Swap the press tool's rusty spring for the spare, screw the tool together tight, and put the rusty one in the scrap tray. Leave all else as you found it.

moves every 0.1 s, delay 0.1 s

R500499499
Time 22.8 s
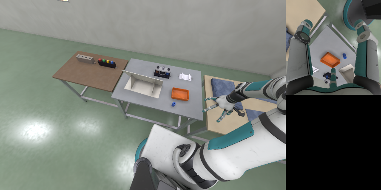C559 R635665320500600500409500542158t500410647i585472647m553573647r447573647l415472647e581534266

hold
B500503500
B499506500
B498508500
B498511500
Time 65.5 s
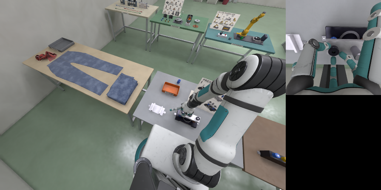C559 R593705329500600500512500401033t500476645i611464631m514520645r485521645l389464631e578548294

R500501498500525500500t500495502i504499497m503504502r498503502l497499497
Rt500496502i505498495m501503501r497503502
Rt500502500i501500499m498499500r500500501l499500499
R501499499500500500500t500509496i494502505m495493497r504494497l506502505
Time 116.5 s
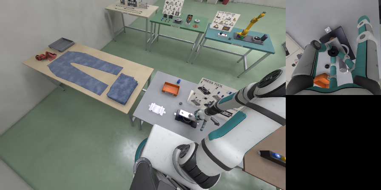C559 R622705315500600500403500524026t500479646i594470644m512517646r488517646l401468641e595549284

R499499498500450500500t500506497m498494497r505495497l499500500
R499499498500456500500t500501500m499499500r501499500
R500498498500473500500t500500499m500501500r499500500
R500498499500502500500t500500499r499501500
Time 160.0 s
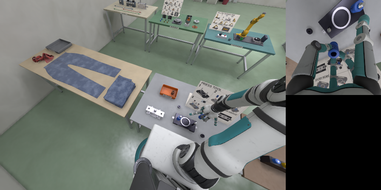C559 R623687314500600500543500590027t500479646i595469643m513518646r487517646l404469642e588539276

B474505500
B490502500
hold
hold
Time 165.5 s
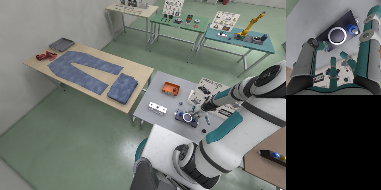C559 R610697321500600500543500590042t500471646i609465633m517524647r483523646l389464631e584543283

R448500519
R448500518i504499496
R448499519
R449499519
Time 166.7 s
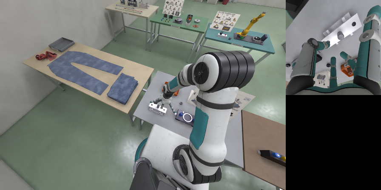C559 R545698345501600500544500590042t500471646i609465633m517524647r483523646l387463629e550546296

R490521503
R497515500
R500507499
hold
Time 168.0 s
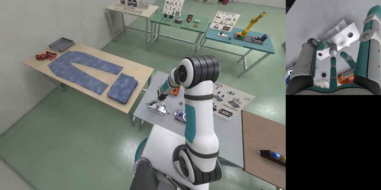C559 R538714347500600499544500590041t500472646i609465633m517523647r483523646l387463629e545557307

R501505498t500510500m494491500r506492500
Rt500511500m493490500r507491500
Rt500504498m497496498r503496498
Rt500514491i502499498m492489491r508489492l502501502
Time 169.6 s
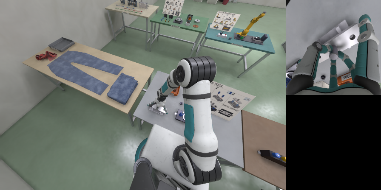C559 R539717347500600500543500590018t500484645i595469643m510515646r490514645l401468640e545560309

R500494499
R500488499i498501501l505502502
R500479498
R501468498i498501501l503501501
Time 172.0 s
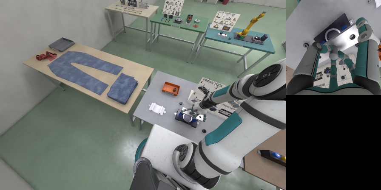C559 R608693322500600500544500590018t500484645i589471645m511514646r490514645l411471645e582540281

R500498499
hold
R500498499
hold
hold
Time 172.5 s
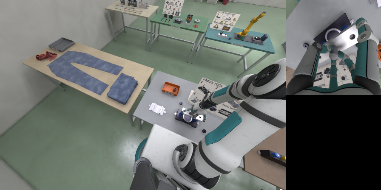C559 R609694322500600500544500590018t500484645i589471645m511514646r491514645l411471645e582541282

R500499499
hold
hold
hold
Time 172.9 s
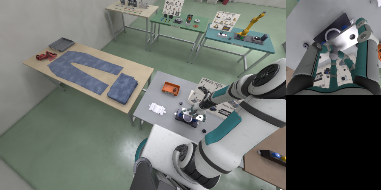C559 R609694322500600500544500590018t500484645i589471645m511514646r491514645l411471645e583541282

R500500499500499500500
R499503499
R499505499
R500506499
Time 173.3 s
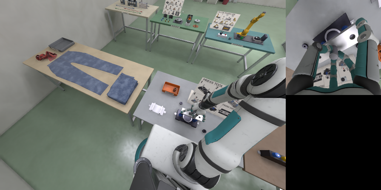C559 R608696322500600500543500590018t500484645i589471645m511514646r491514645l411471645e583542283

R500507499
R500508499
R500508499
R500507499
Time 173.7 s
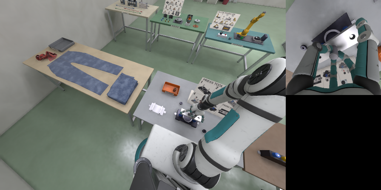C559 R608700322500600500543500590018t500484645i589471645m511514646r491514645l411471645e585545286

R501506499
R501505499
R500504499
R500503499
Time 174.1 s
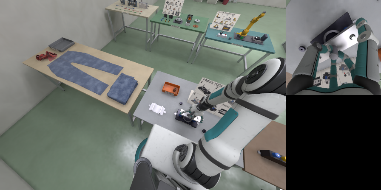C559 R609704322500600500543500590018t500484645i589471645m511514646r491514645l411471645e587547288

R500500499
Rm483474478r515477481
hold
hold
hold
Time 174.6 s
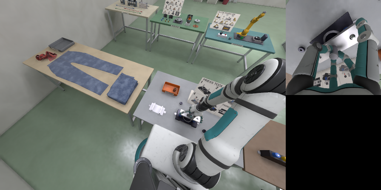C559 R608705322500600500543500590018t500484645i589471645m511514646r490514645l411471645e587548289

hold
R500497498
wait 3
R500500499t500516491m491485491r509488492
Rt500500501m500499500r500499500
Rt500499500m500501500r500501500
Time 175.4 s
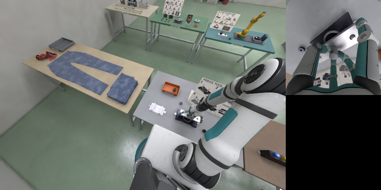C559 R608705322500600500543500590018t500483645i589471645m511514646r490514645l411471645e587548289

Rm500501500r500501500
Rt500500498m500500499r500500499
Rt500500499i502500499m501501499r499501499l498499499
Rt500496499i503499499m503504499r497504499l497499499
Rt500489501i513496493m506509500r494509501l487496493
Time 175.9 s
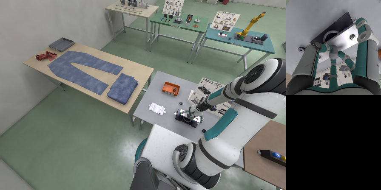C559 R609705322500600500543500590023t500480645i589471645m512516646r489516645l411471645e587548289

Rt500488501i515495491r494508501l484495490
R500498499t500493501i516495489l485495490
R500494499t500498501m502502501r498503501l489496492
R500488498i508498493l492498494
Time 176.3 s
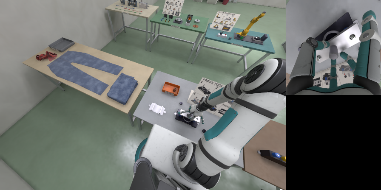C559 R609705322500600500543500590044t500469646i604466637m517524646r483524646l396466636e587548289

R501479498l496499496
R503472496i504499497
R513471488l499499498
R524476477l498499498
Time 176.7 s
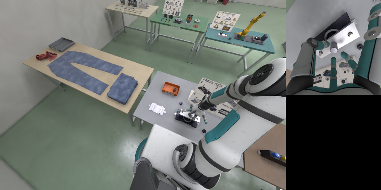C559 R609697322500600500543500590046t500469647i611464630m518525647r482525647l390464632e584543284

R533486469l498499498
R538495465
R540499464l496499496
R540500464l496499496
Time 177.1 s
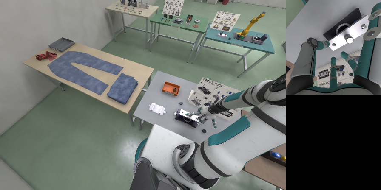C559 R622690311500600501543500590046t500469647i613464629m518525647r482525647l391465633e587539274

R540502464
R537507465
R527523474
R517539485
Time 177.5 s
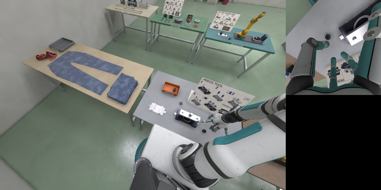C559 R638692296500600501543500590046t500469647i613464629m518525647r482525647l391465633e596541268

R507548493
R502548498
R499541499
R498533499
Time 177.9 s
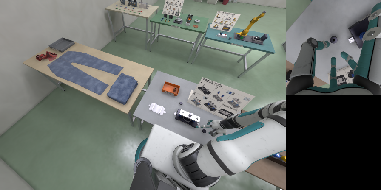C559 R643710292500600500543500590046t500469647i613464629m518525647r482525647l391465633e610553273

R499523499
R499515499
hold
R500501500
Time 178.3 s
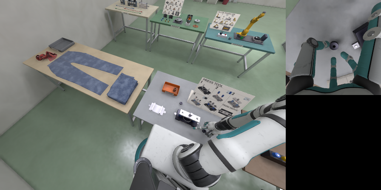C559 R642721292500600500543500590046t500469647i613464629m518525647r482525647l391465633e616562276

hold
hold
R499499499
hold
hold
R499499499
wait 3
R499503500
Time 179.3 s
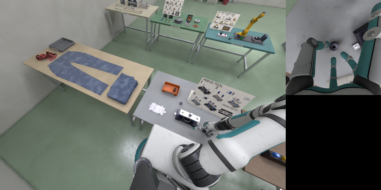C559 R642722292500600500543500590046t500469647i613464629m518525647r482525647l391465633e616562276

R498508500
R498512500
R498514500t500502500m499499500r501498500
R499513500t500505500m497496500r503495500
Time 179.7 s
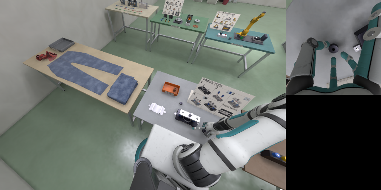C559 R642726292500600500543500590046t500469647i613464629m518525647r482525647l391465633e618564278

R499510499t500508500m495493500r505493500
Rt500505500m497496500r503496500
Rt500505500m497496500r503495500
Rt500501499m499499499r501498499
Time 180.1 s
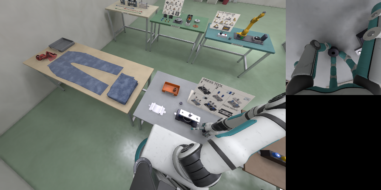C559 R642729292500600500543500590032t500476647i613464629m515520647r486520647l391465633e620568279

Rt500505498i498500502m497496498r503495498l497499497
Rt500507496i494502505m496495497r504494496l501500501
Rt500506497m497496498r503496497l504501503
Rt500507497i494502505m496495497r504495497l505502504
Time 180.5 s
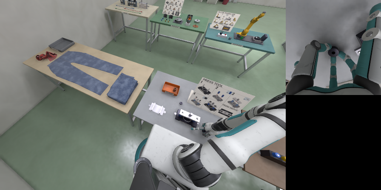C559 R642729292500600500543500590028t500478646i609465633m513518646r487518646l392465634e620568279

R500494499t500508497i494502505m496494497r504494497l506502504
R500488499i494502505l506502504
R500479499i494502504l506502504
R499470500i494502504l507502504
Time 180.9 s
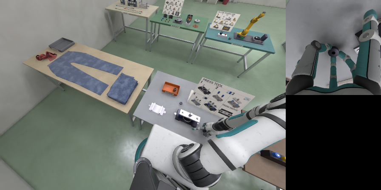C559 R642726292500600500543500590027t500479646i602467638m513518646r487518646l399467639e619566278

R499461500t500509495m495494496r505494496l507502504
R499455500t500510495i495502503m494493496r506493496l506502503
R499454499500496501500t500511494m494492495r507492495l505502503
R500457499500490501500i496501502l504502502
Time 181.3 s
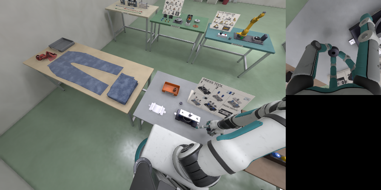C559 R642709292500600500542500591027t500479646i596469642m513518646r487518646l407470643e611554273

R500464500500475500500i497501502m494491495l503501502
R499470500500460500500i497501502
R496475503500452500500
R494479507500450500500i499500500
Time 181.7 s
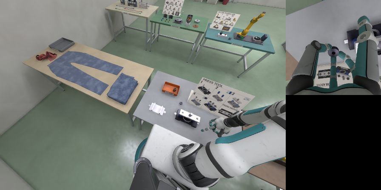C559 R642695293500600500500500600027t500479646i593470644m513518646r487518646l410471645e601544268

R489486512500449500500
R486491516500449500500
R484496518500449500500i498500500l499500499
R485498518500449500500
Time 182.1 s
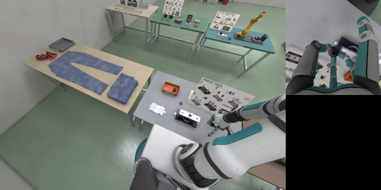C559 R637690298500600500432500573027t500480646i592470644m513518646r487518646l410471645e594540267

R485499518500450500500
R485499518500450500500i499501501l501500500
R484500517500450501500
R484500517500450501500
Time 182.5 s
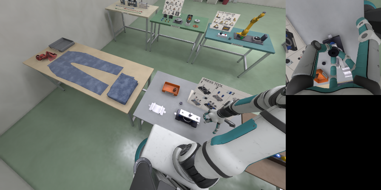C559 R631690306500600499400500508027t500480646i590471645m513518646r487518646l410471645e591540271

R484503518501452500500
R485509518501458500500
R489518513500474500500
R493523507500489500500
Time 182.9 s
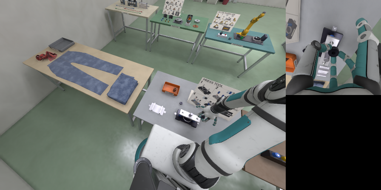C559 R624693314500600499416500446027t500480646i589471645m513518646r487518646l411471645e590541276

R497521502
R499514499
R500506498
R500501498
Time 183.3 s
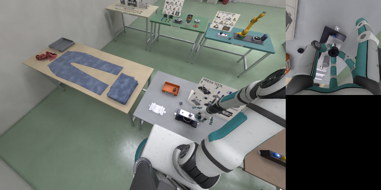C559 R623701315500600499419500442027t500480646i589471645m513518646r487518646l411471645e593546282

hold
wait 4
R501500499
hold
hold
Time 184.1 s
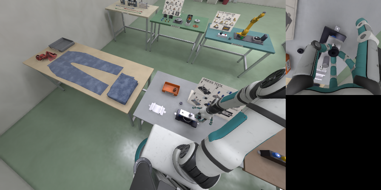C559 R623701315500600499419500442027t500480646i589471645m513518646r487518646l411471645e593547283

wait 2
R500500499
R501501499
R501503499
R500503499
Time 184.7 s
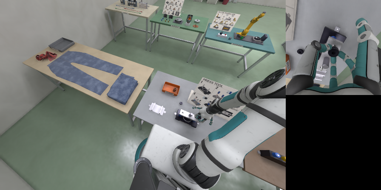C559 R624702315500600499419500442027t500480646i589471645m513518646r487518646l411471645e594547283

R500503499
R500503499
R500504499
R500504499
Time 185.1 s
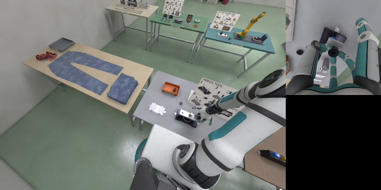C559 R624704315500600499419500442027t500480646i589471645m513518646r487518646l411471645e595548284

R500504499
R500502499t500510495m493491494r506492496
hold
hold
R500500499500515500500
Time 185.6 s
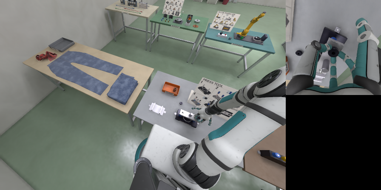C559 R623705315500600499419500442027t500480646i589471645m512518645r487518646l411471645e596549285

R500500499500531500500
R500500499500543500500
R500500499501550500500
R500500499500554500500
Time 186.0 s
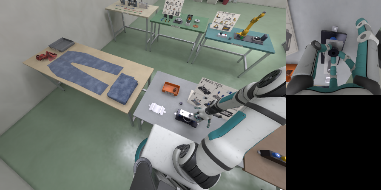C559 R623705315500600499403500477027t500480646i589471645m513518645r487518646l411471645e596549285

R500500499500555500500
R500500499500555500500
R500500499500555500500
R500500499500554500500
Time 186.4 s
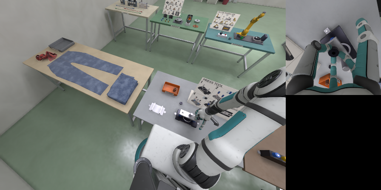C559 R623705315500600500416500554027t500480646i589471645m513517645r488518646l411471645e596549285

R500500499500553500500
R500500499500552500500
R500500499500552500500
R500500499500553500500
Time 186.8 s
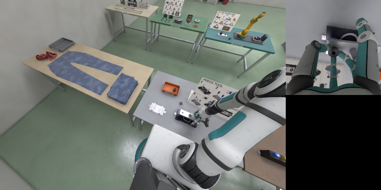C559 R623705315500600500478500598027t500479646i589471645m513517645r488518646l411471645e596549285

R500500499500553500500
R500500500500552500500
R500500500500552500500
R500500499501552499500
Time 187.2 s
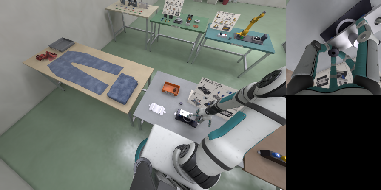C559 R623705315500600500552500585027t500479646i589471645m513517645r488518646l411471645e596550285

R500500499501552499500
R501500500500553500500
R501500500500553500500
R501500499500552500500
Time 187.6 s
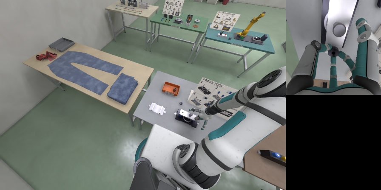C559 R623705315500600500597500525027t500479646i589471645m513517645r488517646l411471645e596550285

R501500499501552500500
R501500499501552500500
R501500499500552499500
R501500500500552499500
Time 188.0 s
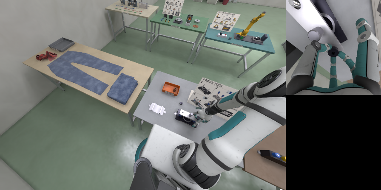C559 R623705315500600500587500450026t500479646i589471645m513517645r487517646l411471645e596550285

R501500500500553500500
R501500499500553500500
R501500499500553500500
R500500499500553499500t500509495m495493496r506494496
